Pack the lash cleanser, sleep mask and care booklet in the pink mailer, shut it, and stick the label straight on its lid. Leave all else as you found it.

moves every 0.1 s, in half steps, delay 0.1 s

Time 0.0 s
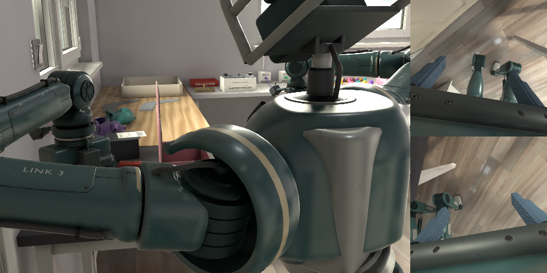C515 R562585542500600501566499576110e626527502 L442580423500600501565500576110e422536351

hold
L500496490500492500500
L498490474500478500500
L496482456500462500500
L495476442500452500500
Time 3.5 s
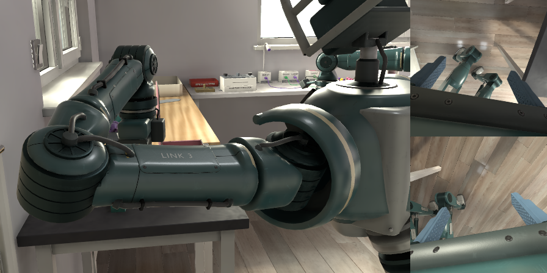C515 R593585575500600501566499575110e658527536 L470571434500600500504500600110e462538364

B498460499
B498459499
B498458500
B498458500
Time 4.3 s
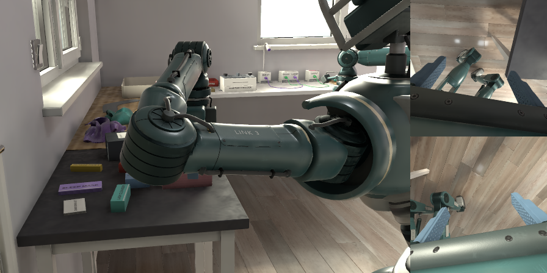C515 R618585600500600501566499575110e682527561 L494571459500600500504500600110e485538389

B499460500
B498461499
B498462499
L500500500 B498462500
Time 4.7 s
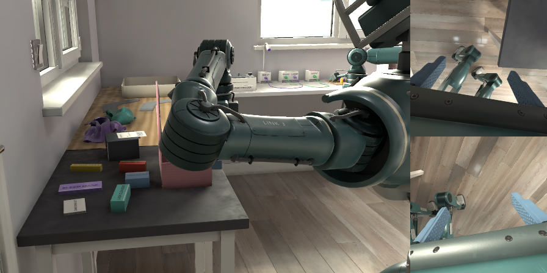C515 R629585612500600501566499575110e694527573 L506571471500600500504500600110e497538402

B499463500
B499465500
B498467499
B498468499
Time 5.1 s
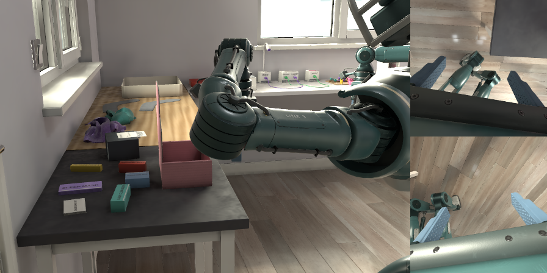C515 R640585623500600501566499575110e704527584 L516571483500600500504500600110e507538413

B498470500
B499472500
B499474500
B499476500
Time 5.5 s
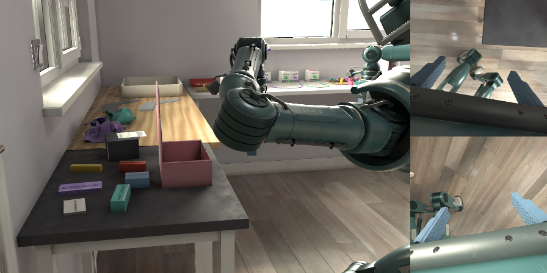C515 R648585632500600501566499575110e713527593 L525571492500600500505500600110e515538422

B499478500
B499480500
B499483499
B500486500
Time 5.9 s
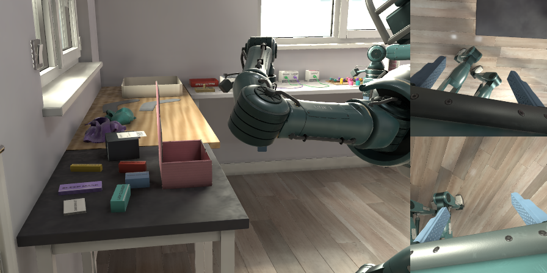C515 R655585639500600501566499575110e719527599 L531571498500600500505500600110e521538428

B500488500
B500490500
B499492500
hold
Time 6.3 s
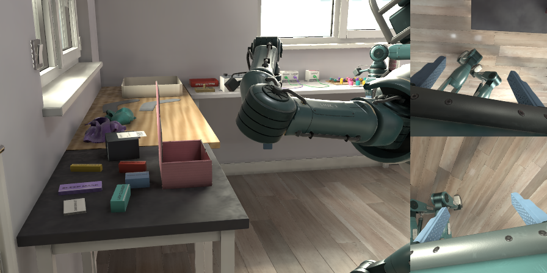C515 R658585642500600501566499575110e721527602 L534571502500600500505500600110e524538431

B500498500
B507497503
B519493509
B534489516
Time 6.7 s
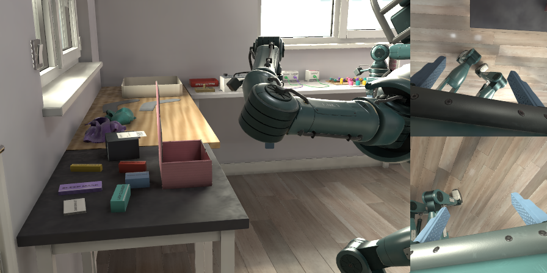C515 R657584644500600501566499575110e719527606 L534571503500600500504500600110e523538433

B547485522
B555483526
B558481527
B555482526
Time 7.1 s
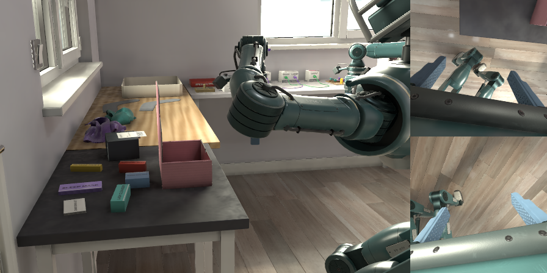C515 R636585663500600501561499580110e700527631 L523571514500600500498500600110e516538444

B548484523
B537488519
B524492512
hold
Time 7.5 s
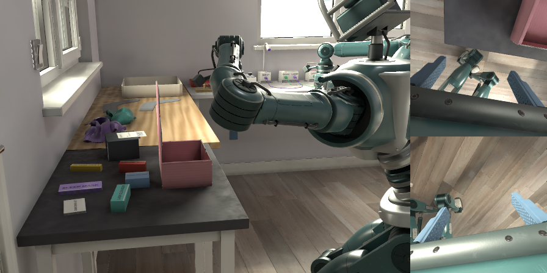C515 R616585680500600500555499583110e683527649 L512571524500600500491500600110e511538452

hold
hold
hold
hold
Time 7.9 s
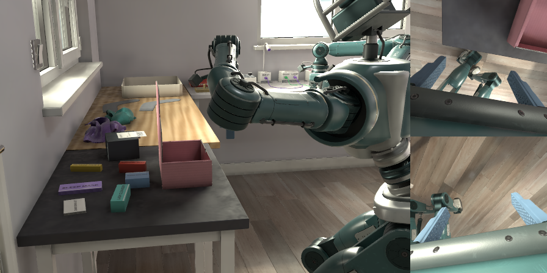C515 R615585680500600501555499583110e683527649 L512571524500600500491500600110e511538452

hold
hold
B504498502
B515494508
B530489515
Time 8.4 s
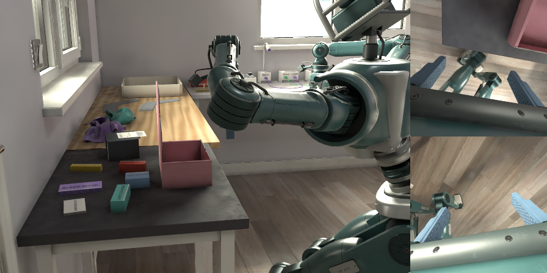C515 R614584681500600501555499584110e681527651 L511571524500600500491500600110e510538453

B544484522
B552481526
B555480528
B552481526
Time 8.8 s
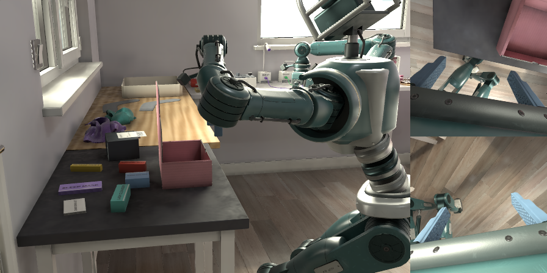C515 R592585696500600501549499587110e659527673 L500571533500600500484500599110e503538463

B543484522
B530489516
B515494508
hold
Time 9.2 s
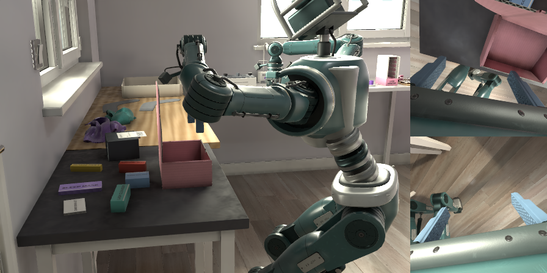C515 R572585709500600500544499590110e644527687 L490571541500600500478500598110e498538470

hold
hold
hold
hold
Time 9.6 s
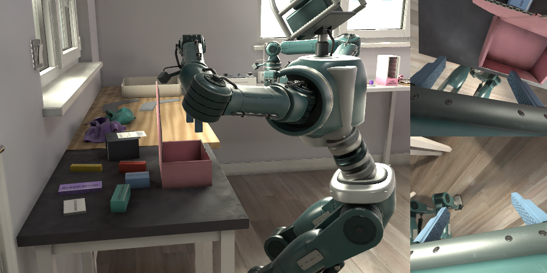C515 R573585709500600501544499590110e644527686 L490571541500600500478500598110e498538469

hold
L488486484507504503470
L474470467513508503500
L456458451520510506500
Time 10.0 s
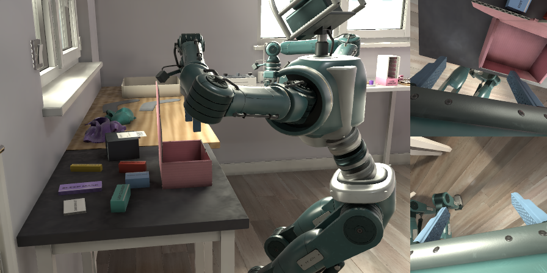C515 R573585709500600501544499590110e644527686 L487568538499600505481495598099e501539466

L442458446522514507500
L424466448520516506500
L410480457517516504500
L401500469512514506500
